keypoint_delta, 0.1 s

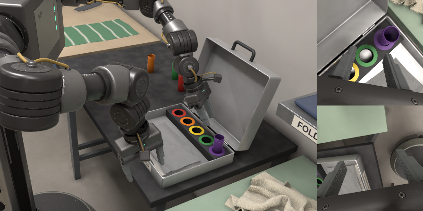R 3 670 716, 20 97 11, -85 23 -47, 85. L 217 729 1043, 46 86 -21, -42 0 -91, 46. Base. Camera 863, 3 55 84, 100 -6 0

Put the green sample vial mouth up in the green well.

R500500500500500500500500500 L469499560493500486506499518 B500500500
